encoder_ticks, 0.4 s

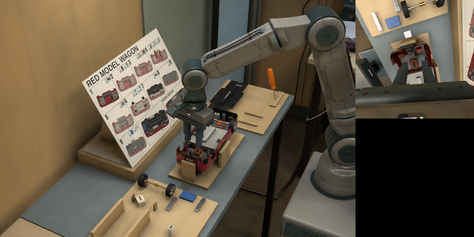R joints -21 14 9 103 -3 63 -48, 462 219 132, 1 0 -100, 98 -19 1, 30. Torso joints 369. Camera -48 1219 983, 40 -72 -57, -88 -48 -2
1811,2206,2156,3220,2013,2765,1502,30,369

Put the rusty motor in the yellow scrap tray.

1842,2194,2168,3271,2015,2726,1358,30,369
